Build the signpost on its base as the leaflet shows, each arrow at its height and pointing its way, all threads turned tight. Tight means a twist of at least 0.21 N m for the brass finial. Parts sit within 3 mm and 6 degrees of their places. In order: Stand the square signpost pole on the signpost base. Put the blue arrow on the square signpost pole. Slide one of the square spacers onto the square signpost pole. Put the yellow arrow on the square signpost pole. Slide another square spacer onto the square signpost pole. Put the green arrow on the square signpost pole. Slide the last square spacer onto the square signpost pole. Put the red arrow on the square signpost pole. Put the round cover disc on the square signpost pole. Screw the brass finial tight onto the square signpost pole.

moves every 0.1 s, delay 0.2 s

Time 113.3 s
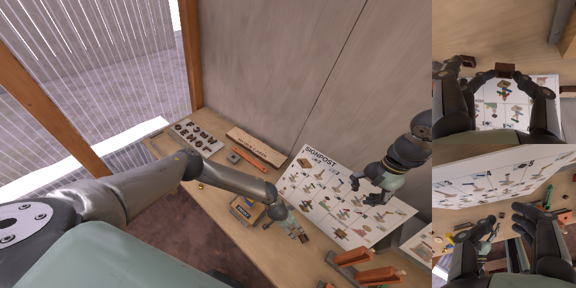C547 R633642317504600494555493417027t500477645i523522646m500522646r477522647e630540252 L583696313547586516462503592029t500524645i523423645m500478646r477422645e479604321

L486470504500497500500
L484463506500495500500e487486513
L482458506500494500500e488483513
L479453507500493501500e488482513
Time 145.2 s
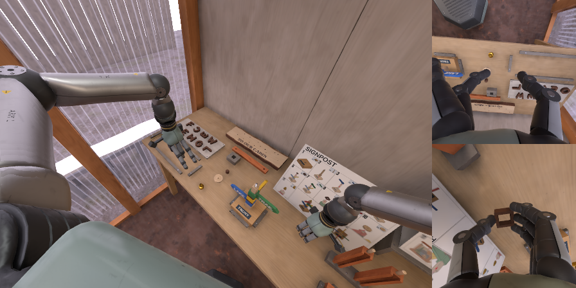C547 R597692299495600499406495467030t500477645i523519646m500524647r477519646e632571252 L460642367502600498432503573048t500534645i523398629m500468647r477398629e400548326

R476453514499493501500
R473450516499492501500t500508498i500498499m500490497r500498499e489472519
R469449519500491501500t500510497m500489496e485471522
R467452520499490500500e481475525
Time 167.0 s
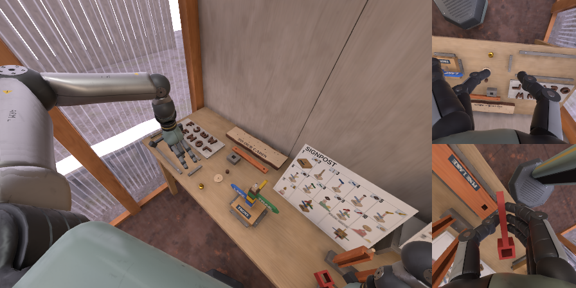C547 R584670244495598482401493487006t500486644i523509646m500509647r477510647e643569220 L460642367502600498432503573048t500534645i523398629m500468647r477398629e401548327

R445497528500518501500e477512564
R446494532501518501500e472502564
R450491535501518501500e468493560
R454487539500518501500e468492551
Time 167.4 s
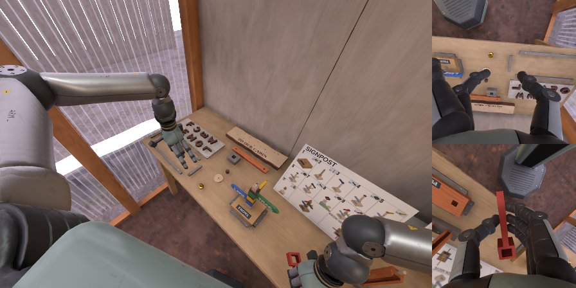C547 R560669257490598485401493514006t500486644i523509646m500509647r477510647e633573250 L460642367502600498432503573048t500534645i523398629m500468647r477398629e401548327

R459483542500517501500e471493540
R464479546501517501500e472489534
R468477548501516501500e472476532
R471476547500515501500e471475529
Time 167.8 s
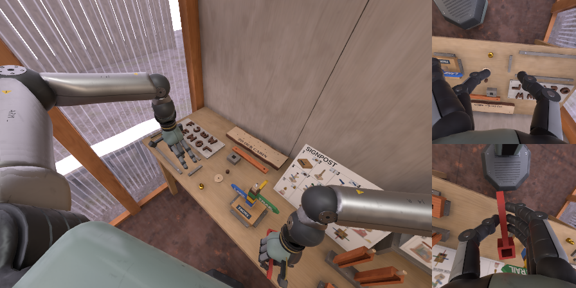C547 R544663273487598487407492536006t500486644i523509646m500509647r477510647e623571266 L460642366502600498432503573048t500534645i523398629m500468647r477398629e401548326

R471475548500515501500e473480524
R472476547501514501500
R473477544501512500500e471480521
R475479541500510500500e468476519
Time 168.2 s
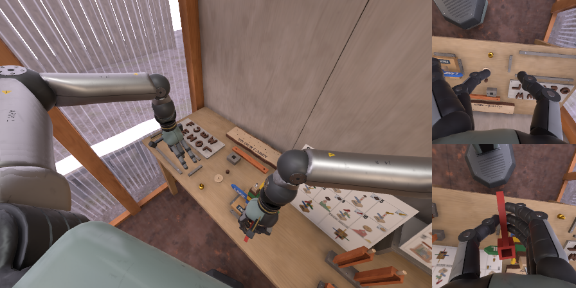C547 R530653295484598491418492557006t500486644i523509646m500509647r477510647e610561279 L460642366502600498432503573048t500534645i523398629m500468647r477398629e401548326

R478482537500509500500e473482515
R481485531501507501500e476490511
R485488526501505501500e479494509
R490495518501504500500
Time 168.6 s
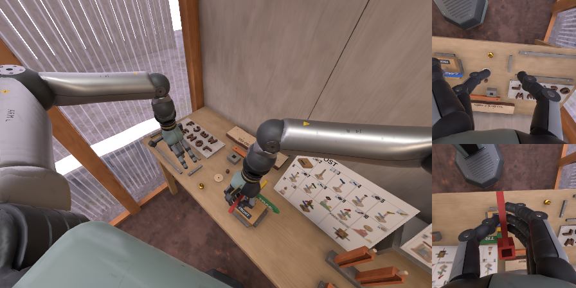C547 R520644313483598493428492569006t500486644i523509646m500509647r477510647e597552287 L460641366502600498432503573048t500534645i523398629m500468647r477398629e401547326

R493501511501503500500
R497502505
R499501501r500487494
hold
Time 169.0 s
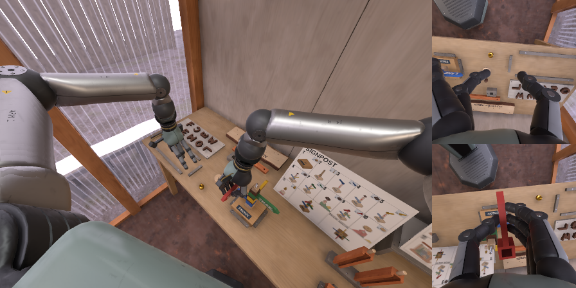C547 R515644321483598495431492572006t500486644i523509646m500509647r477510647e590552290 L460642366502600498432503573048t500534645i523398629m500468647r477398629e401548326

hold
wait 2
R501499498
R502499498
R503499498
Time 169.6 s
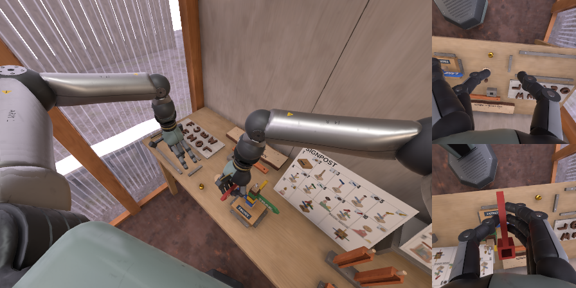C547 R515644321483598495431491572006t500486644i523509647m500509647r477509647e590552290 L460642366502600498432503573048t500534645i523398629m500468647r477398629e401548326

R502499498
hold
hold
R506499497
R513499496
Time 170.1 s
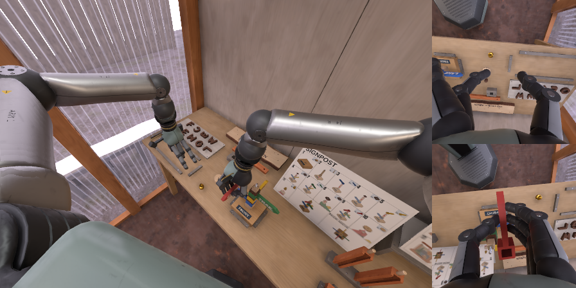C547 R516644321482598495431491572006t500486644i523509647m500509647r477509647e591552290 L460642366502600498432503573048t500534645i523398629m500468647r477398629e401548326

R520499496500500501500
R524499495499500501500
R523499494
R520499495
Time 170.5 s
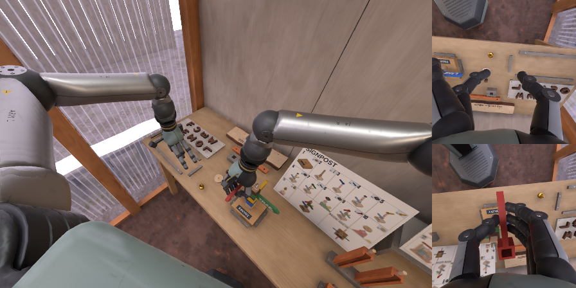C547 R521644320482598495431491572006t500486644i523509647m500509647r477509647e596552288 L460642366502600498432503573048t500534645i523398629m500468647r477398629e401548326

R515499496500499500500
R510499497
R505499498
hold
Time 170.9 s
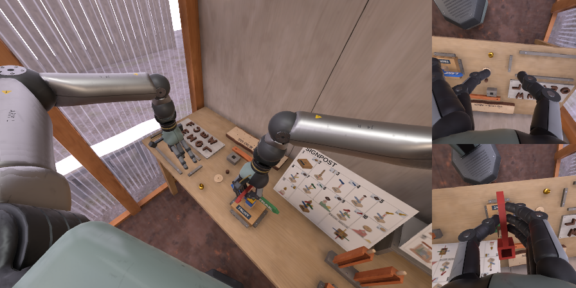C547 R529644319481598494431491572006t500486644i523509647m500509647r477509647e602552284 L460642366502600498432503573048t500534645i523398629m500468647r477398629e401548326

hold
R501501499
R501504500
R501509499
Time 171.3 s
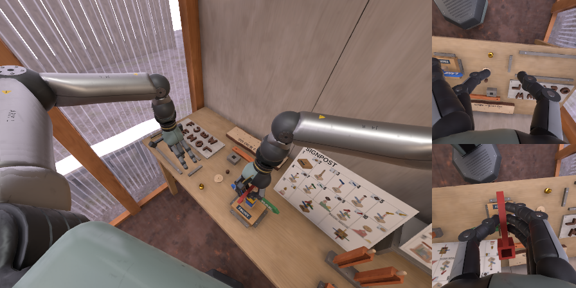C547 R530644319481598494431491572006t500486644i523509647m500509647r477509647e603552284 L460642366502600498432503573048t500534645i523398629m500468647r477398629e401548326

R501513499
R501513499
R500510499
R500507498
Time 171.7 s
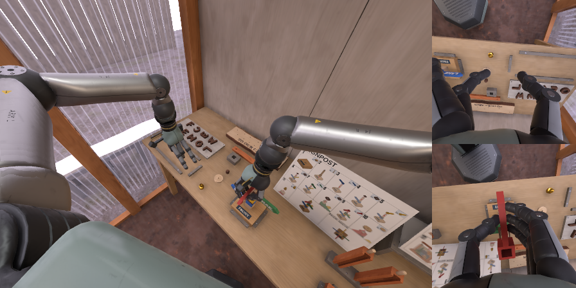C547 R530649319481598494431492572006t500486644i523509647m500509647r477509647e602556284 L460642366502600498432503573048t500534645i523398629m500468647r477398629e401548326

R501505498
R501504498
R501504498e498500501
R501505499
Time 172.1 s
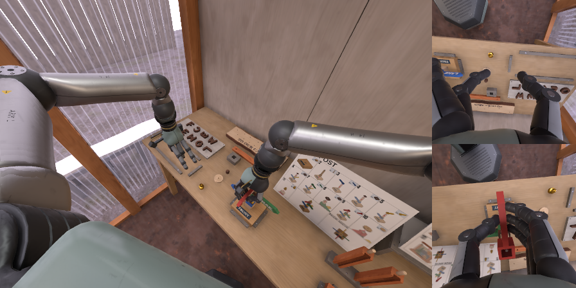C547 R530652319481598494431492572006t500486644i523509647m500509647r477509647e602557285 L460642366502600498432503573048t500534645i523398629m500468647r477398629e401548326

R500504499
R500502498
hold
hold
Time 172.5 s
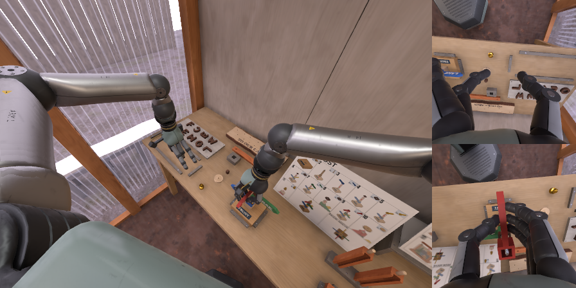C547 R530654319481598494431492572006t500486644i523509647m500509647r477509647e602558285 L460642366502600498432503573048t500534645i523398629m500468647r477398629e401548326

R501502498
R501506499
R501508499
R500509498
R500506498
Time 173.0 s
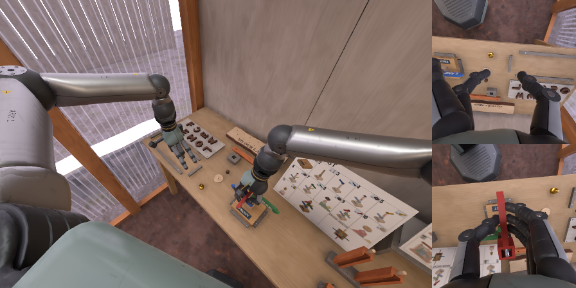C547 R530656319482598494431491572006t500486644i523509647m500509647r477509647e601559285 L460642366502600498432503573048t500534645i523398629m500468647r477398629e401548326

hold
R501500499
hold
hold
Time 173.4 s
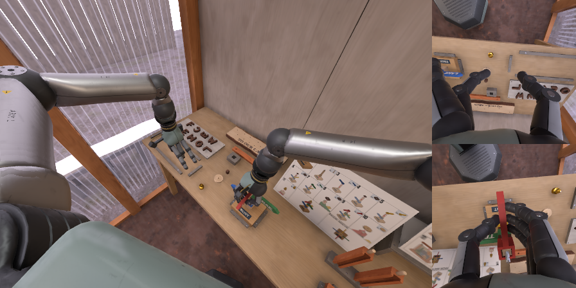C547 R530659319482598494431491572006t500486644i523509647m500509647r477509647e601561285 L460642366502600498432503573048t500534645i523398629m500468647r477398629e401548326

hold
Rt500520490
R500498498t500510496i500494498m500494498r500494498
Rt500499500i500500501m500500501r500500501
Ri500501500m500501500r500501500
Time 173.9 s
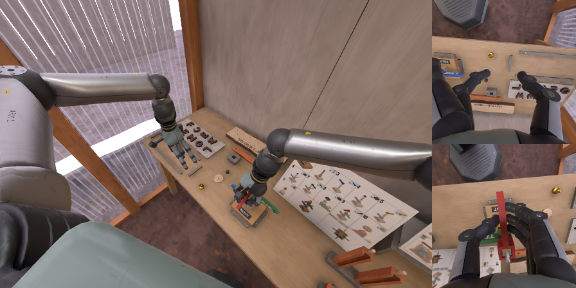C547 R530659319482598494431491572006t500485644i523509647m500509647r477509647e601561285 L460642366502600498432503573048t500534645i523398629m500468647r477398629e401548326

hold
Rt500500499i500501499m500501499r500501499
Rt500499499i500502499m500502499r500502499
Rt500495500i500506500m500506500r500506500
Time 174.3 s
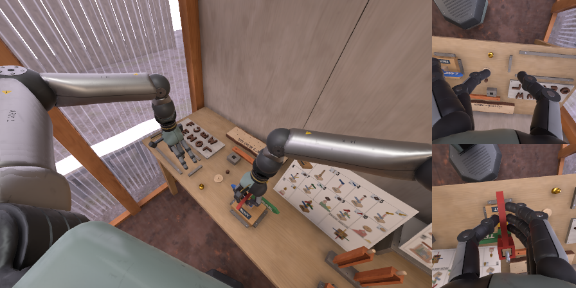C547 R530658319482598494431491572010t500483645i523511647m500511647r477511647e601560285 L460642366502600498432503573048t500534645i523398629m500468647r477398629e401548326

Rt500490500i500510500m500510500r500510500
Rt500492500
Rt500496500
Rt500500501
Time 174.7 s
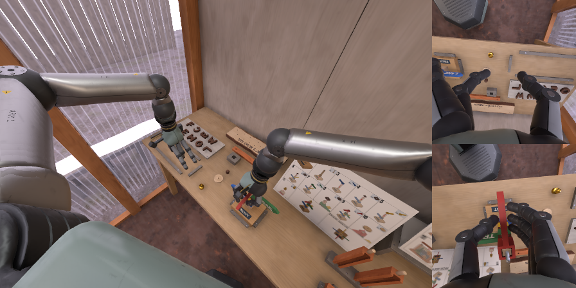C547 R530658319482598494431491572022t500478645i523517647m500517647r477518647e601560285 L460642366502600498432503573048t500534645i523398629m500468647r477398629e401548326

Rt500501500
hold
Rt500501500
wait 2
Lt500501500m500499500
Lt500508503i500504504m500493502r500504504
Lt500522504i500514510m500479503r500514510
Lt500532503i500523515m500471502r500523515
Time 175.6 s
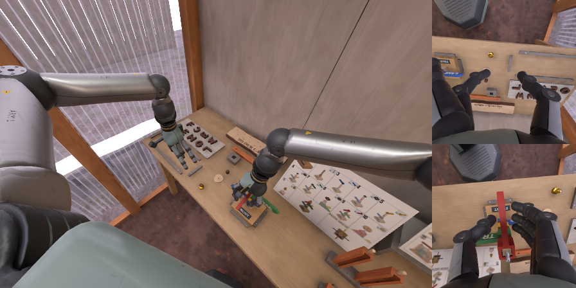C547 R530658319481598494431491572027t500477645i523521647m500521647r477522647e601560285 L460642366502600498432503573048t500534645i523398629m500468647r477398629e401548326

Lt500534499i500521513m500471499r500523514
Lt500524497i500517509m500476497r500517509
Lm500485497
Lt500508497
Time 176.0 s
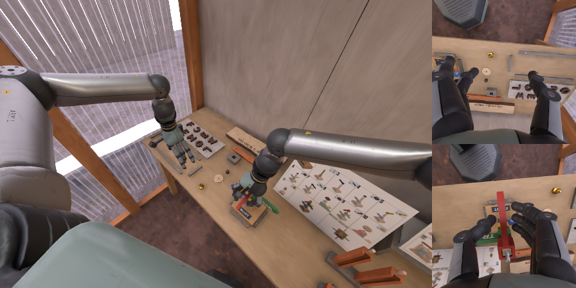C547 R530658319481598494431491572027t500477645i523521647m500521647r477522647e601560285 L460642366502600498432503573102t500561649i523416642m500441650r477417642e401548326

hold
R501497498 L502500499t500501499i500503500m500501500r500503500
R499489497 L508506500t500496499i500506500m500505500r500506500
R496480494 L516512501t500492500i500509500m500509500r500509500
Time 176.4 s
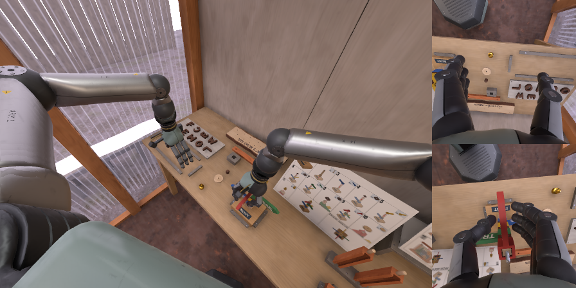C547 R530658319481598494431491572027t500477645i523521647m500521647r477522647e601560285 L460642366502600498432503573126t500574646i523426647m500427647r477426647e401548326

R491475488 L522517502t500490499i500510499m500510499r500510499
R492475483 L526520504t500490499i500510499m500510499r500510499
R511481478e515487490 L531525505t500492500i500511500m500510500r500510500
R533488475e533490478 L536529506501499501500t500493500i500511500m500510500r500511500
